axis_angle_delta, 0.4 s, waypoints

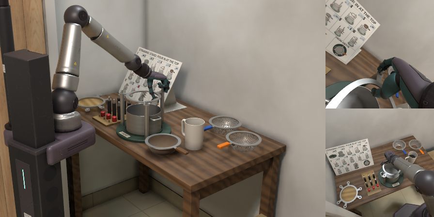R 623 -58 181, 19 -11 -98, 94 -28 21, 57, tips 15 11 124, 24 82 126, 7 83 126, -10 41 63, -22 39 59. Base. Camera -1103 -1334 937, 75 55 -36, 59 -81 1

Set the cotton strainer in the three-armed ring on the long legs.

position: 0.0 0.0 0.4; rotation: 0.32 0.60 0.73 0.5; gripper: 5.7; thumb: 0.0 0.0 0.0; index: 0.0 0.1 0.0; middle: 0.0 0.1 0.0; ring: 0.0 0.0 0.2; little: 0.0 0.0 0.1
base: 0.0 0.0 0.0
